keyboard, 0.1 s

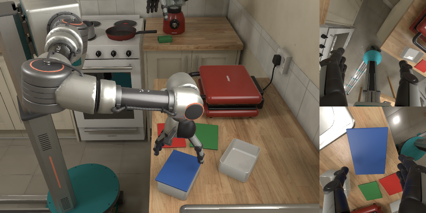R 55 613 621, 0 100 1, -92 -1 40, 121, tips 0 -70 145, 23 68 146, 0 68 147, -23 68 147. L -10 399 1381, 0 100 0, 47 0 -88, 126, tips 0 76 145, 23 -74 147, 0 -74 147, -23 -74 147. Base. Camera 719, -1 57 82, 100 1 0

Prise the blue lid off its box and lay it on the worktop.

R> d1 s8 e1 x1
